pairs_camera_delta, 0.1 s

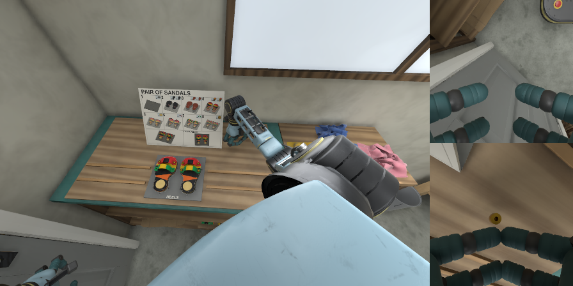R 108 5 783, 11 73 67, 86 -41 29, 0, tips 19 -7 107, 19 7 107, -19 6 108, -19 -5 108. L -429 405 450, -11 49 87, 63 71 -32, 22, tips 19 19 109, 19 -19 109, -19 -19 109, -19 19 109. Base. Head -40 53. Camera 1565, 0 -60 -80

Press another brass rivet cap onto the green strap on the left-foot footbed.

R: position x=-73 y=+9 z=-9 rotation rx=-0.1 ry=-6.4 rz=-7.7 grip=+1 thumb thumb_x=+0 thumb_y=+4 thumb_z=-3 index index_x=+0 index_y=-7 index_z=-6 middle middle_x=+0 middle_y=-11 middle_z=-7 ring ring_x=+0 ring_y=+10 ring_z=-8 | L: position x=+0 y=+0 z=+0 rotation rx=+0.1 ry=+0.0 rz=+0.0 grip=-1 thumb thumb_x=+0 thumb_y=+0 thumb_z=+0 index index_x=+0 index_y=-1 index_z=+0 middle middle_x=+0 middle_y=+0 middle_z=+0 ring ring_x=+0 ring_y=+0 ring_z=+0 | base forward=+0 left=+0 turn_left=+0.0 | head pan=+0.1 tilt=+0.0
